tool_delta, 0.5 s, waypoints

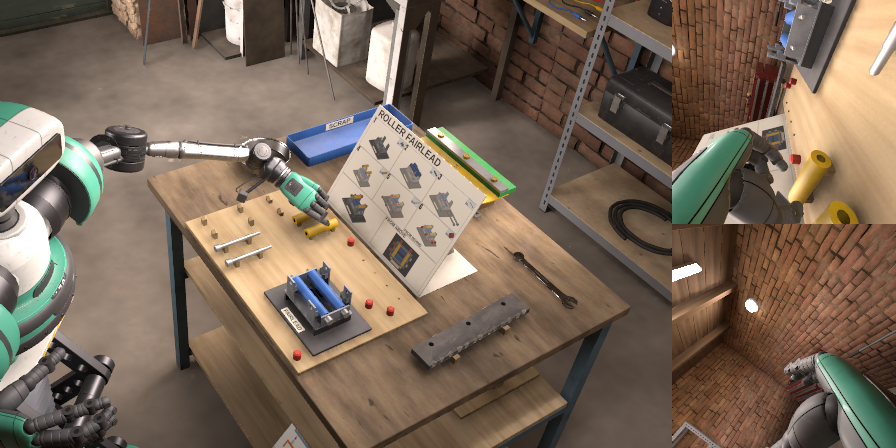R -254 843 634, 73 -12 68, 67 -11 -74, 96, tips 15 -12 123, 21 106 124, 4 106 125, -13 107 122, -28 104 102. L 71 1356 1566, 61 77 19, -53 22 82, 23, tips 15 -20 125, 15 -74 125, 6 -43 75, -10 -40 66, -21 -39 60. Base. Camera 1417, 5 66 75, 100 -8 0

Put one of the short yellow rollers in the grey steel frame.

R500500500 L515500519498500500499t500500500i500500500m500500500r500500500l500500500 B500500500
